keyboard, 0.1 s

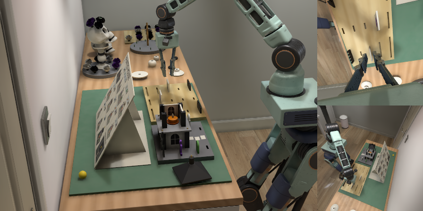R 13 795 2011, 0 100 0, -98 0 -18, 22. Base. Camera 918, -2 43 90, 100 4 0

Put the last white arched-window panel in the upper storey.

> f4 w4 e1
